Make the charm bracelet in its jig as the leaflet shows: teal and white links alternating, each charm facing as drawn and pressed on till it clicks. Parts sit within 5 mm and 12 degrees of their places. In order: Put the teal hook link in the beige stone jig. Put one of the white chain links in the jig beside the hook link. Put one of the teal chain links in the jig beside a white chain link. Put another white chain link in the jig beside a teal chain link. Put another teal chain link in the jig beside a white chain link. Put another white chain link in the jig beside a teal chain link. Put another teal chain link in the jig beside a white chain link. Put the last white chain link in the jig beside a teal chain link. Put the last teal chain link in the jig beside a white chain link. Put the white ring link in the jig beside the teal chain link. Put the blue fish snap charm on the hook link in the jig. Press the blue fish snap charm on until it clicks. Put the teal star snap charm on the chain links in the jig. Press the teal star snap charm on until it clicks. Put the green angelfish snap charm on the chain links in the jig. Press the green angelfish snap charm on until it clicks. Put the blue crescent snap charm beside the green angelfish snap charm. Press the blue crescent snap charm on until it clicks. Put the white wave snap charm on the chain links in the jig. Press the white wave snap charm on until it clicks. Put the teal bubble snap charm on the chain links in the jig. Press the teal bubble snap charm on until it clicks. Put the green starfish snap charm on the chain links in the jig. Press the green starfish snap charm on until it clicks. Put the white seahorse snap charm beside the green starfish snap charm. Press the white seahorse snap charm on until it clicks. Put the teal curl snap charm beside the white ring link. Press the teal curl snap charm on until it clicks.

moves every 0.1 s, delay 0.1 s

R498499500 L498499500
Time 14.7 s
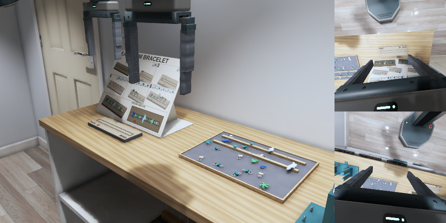C520 R496538397500600500423500564128e483454314 L448540501500600500423500564128e364484512

B502496505
B507488518
B514476535
B521466550
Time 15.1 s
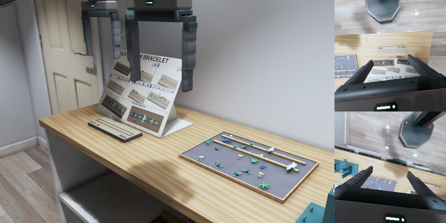C520 R498538402500600500421500561128e487455317 L446539504500600500421500561128e363484511

B526459560
B529456564
L499499499 B528456563
B525461558
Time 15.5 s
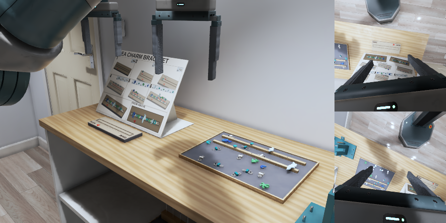C520 R513539427499600500411500546128e515454340 L443540518500600500411500546128e359484510

B520469548
B513479533
B506490515
hold
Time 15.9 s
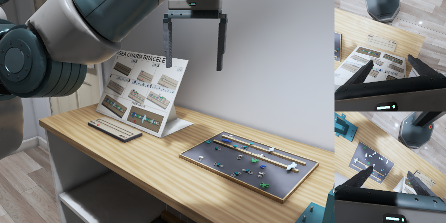C520 R519539446500600499406500534128e534454363 L438540528500600500406500534128e354484509

hold
hold
hold
hold
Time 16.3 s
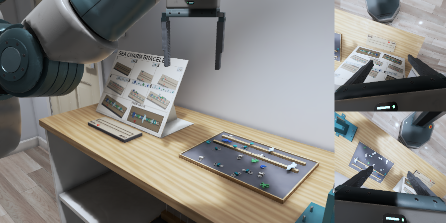C520 R518538445500600500406500534128e534454363 L437539527500600500406500534128e354484508

hold
hold
hold
hold
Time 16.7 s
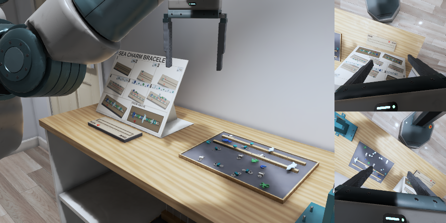C520 R519539446500600500406500534128e535454363 L438540528500600500406500534128e355484508

hold
hold
L490499498
L478499495
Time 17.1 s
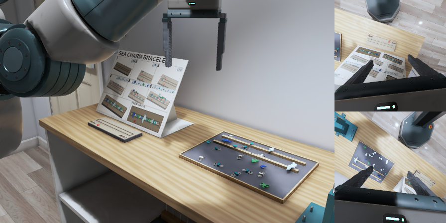C520 R519539446500600500406500534128e535454363 L437540527500600500406500534128e355484508

L463499493
L451499490
L441499489
L435499487
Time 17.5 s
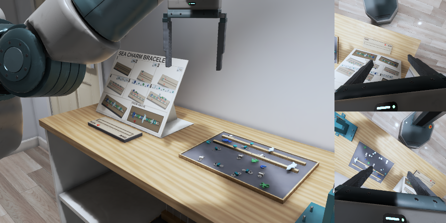C520 R518538446500600500406500534128e535454363 L422540525500600500406500534128e339484510

L432499487e435502496
L431499486e435503493
L430499486e435504489
L430499486e435506486
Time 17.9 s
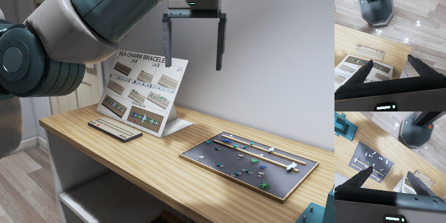C520 R518538446500600500406500534128e535455363 L402540521500600501406500534128e321485509

L430499487
L431499487
L437499488
R499499499 L445499489
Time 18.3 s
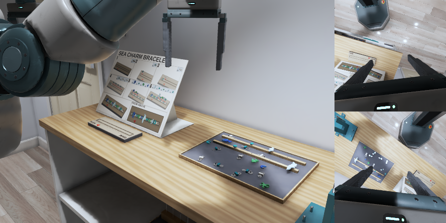C520 R518538446500600500406500534128e535455363 L378540517501600500406500534128e298487504

L458499491
L471500493
L483500496
hold
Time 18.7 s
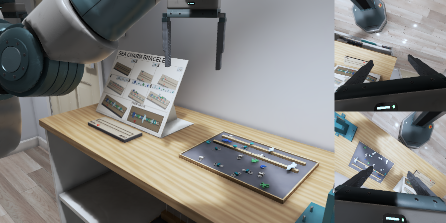C520 R518538446500600500406500534128e535455364 L364540515500600500406500534128e284491497

hold
hold
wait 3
L499498498
hold
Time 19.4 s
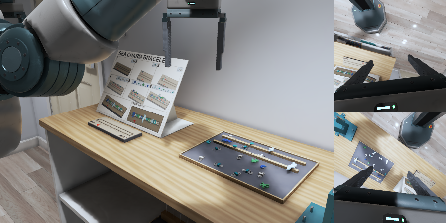C520 R518538446500600500406500534128e535454364 L363540514500600500406500534128e282491497

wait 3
R500499499
R501498498500501500500
R503498497501502500500
R505497496501504500500
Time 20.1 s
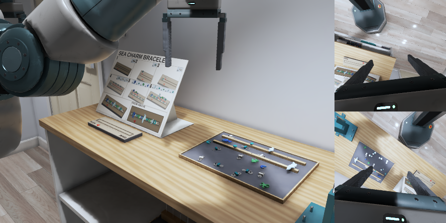C520 R518538446500600500406500534128e535454363 L363540514500600500406500534128e282491497

R507497494501505500500
R509496493502507500500
R511495492502508501500
R512494491502510501500
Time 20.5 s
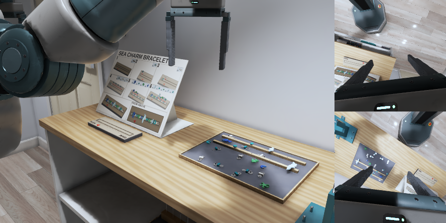C520 R521537444500600501408499540128e535456360 L363540514500600500406500534128e282491497

R514494490502511501500
R515494488503512501500e501505482
R516494487503513501500e502507480
R517495486503514502500e502509479
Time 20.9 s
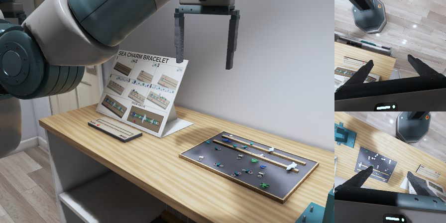C520 R526536441498600504414497551128e537458354 L363540514500600500406500534128e282491497

R518496485503515502500 Le500497499
R519497485503516503500
R519497484503517503500
R518498484503517504500
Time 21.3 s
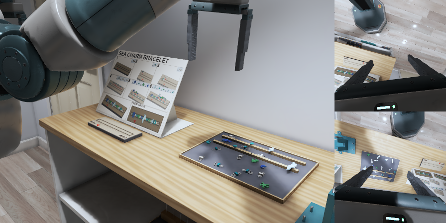C520 R532534437497600509424492565128e537462345 L363539514500600500406500534128e282491496

R517500484503518505500
R517502484504518506500e507525478
R516503485503519506500e508528479
R515505485503518507500
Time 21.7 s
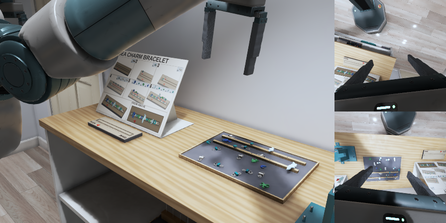C520 R538534431493599514441485579128e539470336 L363539514500600500406500534128e282490496

R513507487503518507500e507529483
R511509489502518508500e507530485
R510510491502518509500e508532488
R508511494501517509500e509534492
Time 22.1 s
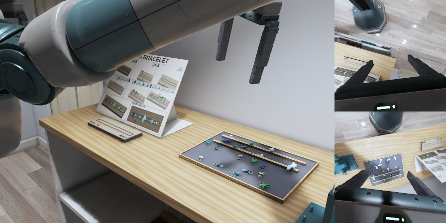C520 R544537427488597520461477589128e542481329 L363539514500600500406500534128e282490496

R506512496501517509500e509534494
R504513499501516510500e510536498
R502513502500515510500e511538502
R500513505500514510500e511537506
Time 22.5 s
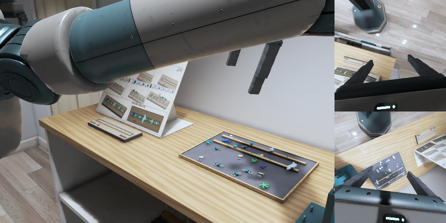C520 R546541425481595525484472595128e544493326 L363539514500600500406500534128e282490496

R497513508499514510500e511536510
R496512511499513510500e511534514
R494511514498512510500e512534519
R493509517497511509500e512532522
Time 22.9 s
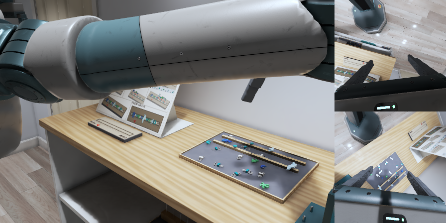C520 R546546428474592529504471596128e548504328 L363540514500600500406500534128e282490496

R491508519497510509500e512528525
R490506521497509508500
R488504522496508507500
R487501523496508506500e509518532
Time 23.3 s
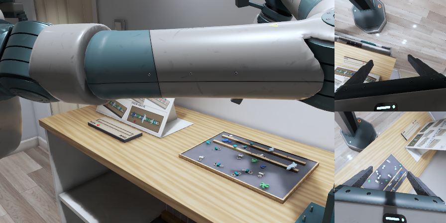C520 R544550435467590529519476595128e551514335 L363540514500600500406500534128e282490496

R487499524495508505500e508514533 Le500498500
R487497525495507504500e507509533 Le500500500
R486495525495507503500e508507536
R485491527494507503500e506503539 Le502501501
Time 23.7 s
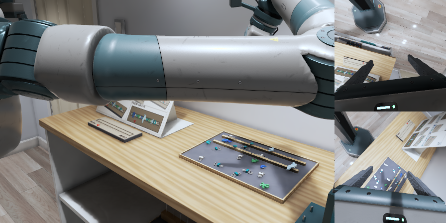C520 R541550443464589528529483594128e554519345 L363540514500600500406500534128e282490496

R485490526494506502500e506499538
R487490524494506500500e504495535 Le502499501
R487489521495506499500e502493533
R488487519495506498500e502490531 Le501500500
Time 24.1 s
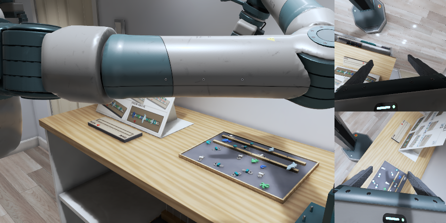C520 R536548452463590524537491593128e556519357 L363539514500600500406500534128e282490496

R489487517495506498500e500487530
R491488516494506497500e500487527
R494489514494506495500e499485527
R496490511494506494500e499485524
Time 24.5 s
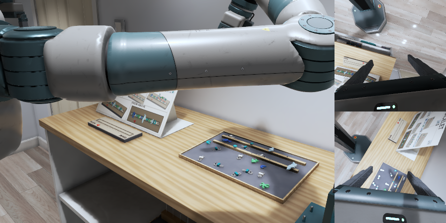C520 R533544459467592520543496590128e557516367 L363540514500600500406500534128e282490496

R499492508494507493500e498484522 Le502504503
R501493505493507493500e497483520
R504495502493507492500e497484518
R507495500493507491500e497485516
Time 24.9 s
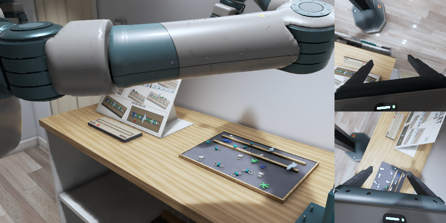C520 R532541462476596515550499587128e556510374 L363540514500600500406500534128e282491496

R508496499493507491500e497485514
R509498497493506491500e497486512
R509498496494506491500e497487511
R509498496495505491500e497488510
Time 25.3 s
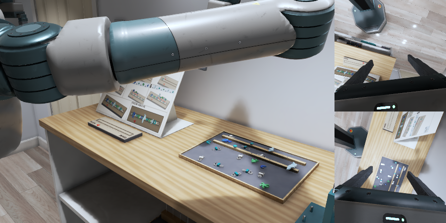C520 R535540462486599508557502582128e555505379 L363539514500600500406500534128e282491496

R509498495496505492500e498492506
R508498496496504494500e498493506
R506497496497504495500e498493506
R504498497497503496500
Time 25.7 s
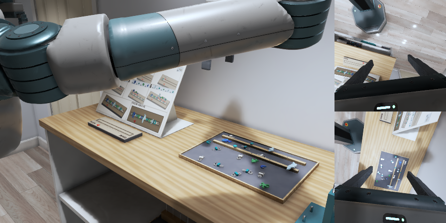C520 R538540461496600503562500578128e555502380 L363540514500600500406500534128e282491496

hold
R501498498
hold
hold
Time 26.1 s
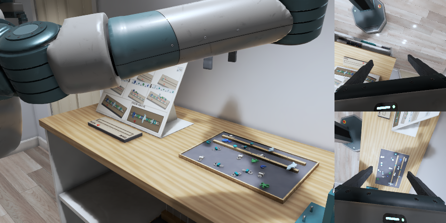C520 R540540461500600500564500577128e554500381 L363540514500600500406500534128e282491496

hold
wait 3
R498499498
hold
hold
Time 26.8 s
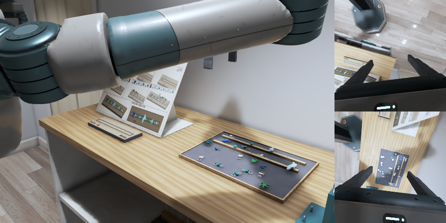C520 R540539460500600500564500577128e554500381 L363539514500600500406500534128e282491496

hold
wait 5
R499500499500500499460
R499507500500496499460
R499517501500492500460
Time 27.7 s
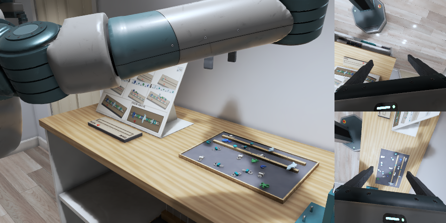C520 R540540460500600500564500577107e554500381 L363539514500600500406500534128e282491496

R499531502500487500460
R500542502500484500460
R500552503500482500465
R500558503500481500500e503520496
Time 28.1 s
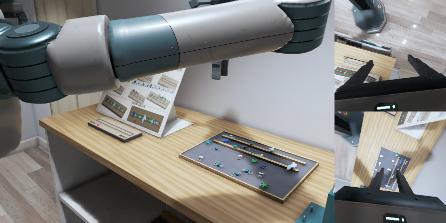C520 R540551461500600499551500586029e555504381 L363540514500600500406500534128e282491496

R500562504501481500500e502519499
R500563504501481500500
R500562503501481500500
R500562503500481500500
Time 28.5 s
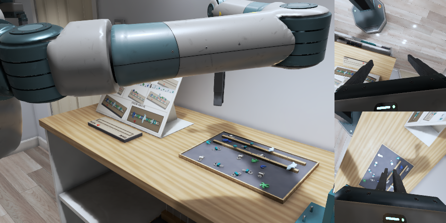C520 R540573463500600500530500595019e556511379 L363540514500600500406500534128e282491496

R500562503500481499500
R500560504500482499500
R500552503501482500500
R500542502501482500500e499513507
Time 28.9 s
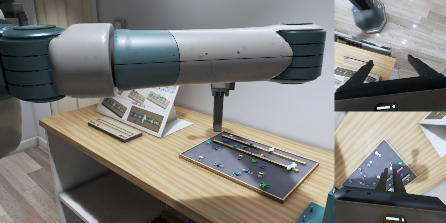C520 R540594464501600499508501600019e556519381 L363539514500600500406500534128e282491496

R500529500501485500500e499508505
R499517500501489500500e499505505
R499508499e500501502
R499503499500497500500e500500502
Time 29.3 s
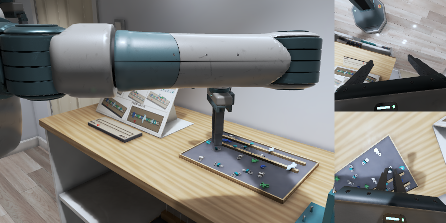C520 R541605465500600500490500600019e556522382 L363539514500600500406500534128e282490496

hold
hold
hold
hold
hold
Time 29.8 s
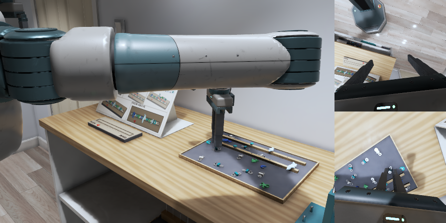C520 R541605465500600500489500599019e556522382 L363539514500600500406500534128e282491496

R499500500
R500502500
R500504500
R499505499
R499505499
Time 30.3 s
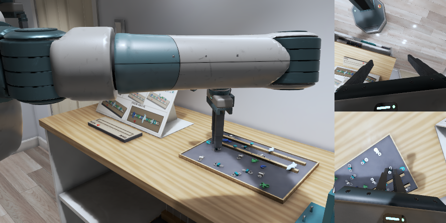C520 R541606465500600500489500599019e556522383 L363540514500600500406500534128e282491496

R499505499
R499505499
R499504499
hold
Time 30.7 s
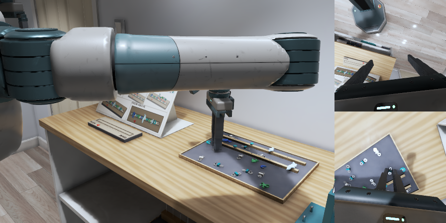C520 R541609465500600500489500599019e556523383 L363539514500600500406500534128e282491496

hold
hold
R499499499501500500481
hold
hold
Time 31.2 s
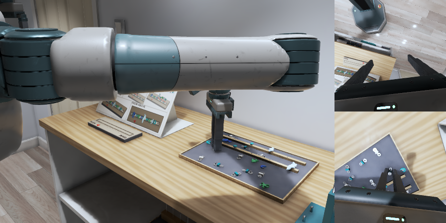C520 R541609465500600500489500599012e556523382 L363540514500600500406500534128e282491496

R500499500
hold
hold
R499499499
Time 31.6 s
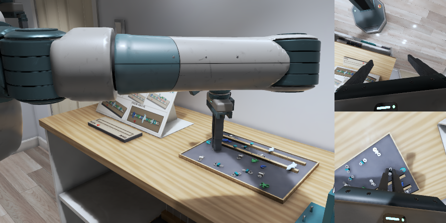C520 R541609465500600501489499599012e556523382 L363540514500600500406500534128e282491496

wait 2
R499498499
R499491499
R497483499
R486477496500502500500
R472476494499505500500
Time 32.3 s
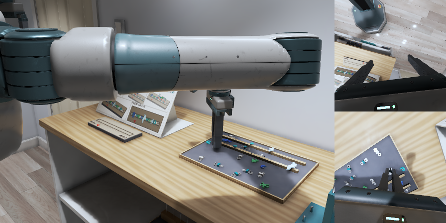C520 R540606465500600501489499599012e556523382 L363540514500600500406500534128e282491496

R456480499499508500500
R445486507499510500500
R438491516500512500500e493496541
R436494522500512500500e489497548
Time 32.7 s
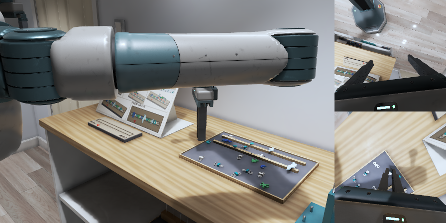C520 R525600465501600500499500600012e555521385 L363539514500600500406500534128e282491496

R437495525500512501500e485496553
R438496526500512501500
R438497527501512501500
R438498528501512500500
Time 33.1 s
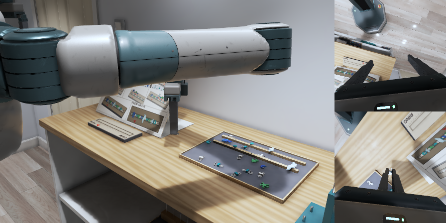C520 R504598475501600500514500599012e551520402 L363540514500600500406500534128e282491496

R439499529501512500500
R440498530500513500500e468500557
R441499531500513501500e465500556
R441499532501512501500e462500554
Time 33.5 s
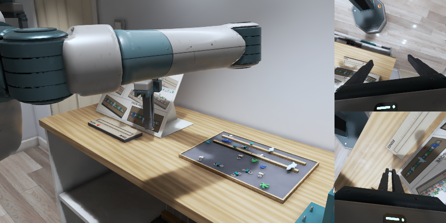C520 R483598485501600500529500596012e542520422 L363539514500600500406500534128e282491496

R441499532501512500500
R442499533501512500500
R442499534501512500500
R443500535501512501500
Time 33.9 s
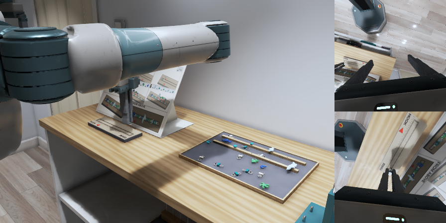C520 R462598497501600500543500590012e528520441 L363540514500600500406500534128e282491496

R444501536501512501500
R446501537501512500500
R448503540501512500500
R453504541501512500500
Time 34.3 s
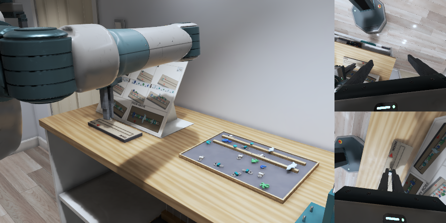C520 R443599510501600499555500583012e511522456 L363540514500600500406500534128e282491496

R466508538501512500500
R480510533502512500500
R494510523502510500500
R502508514501507500500
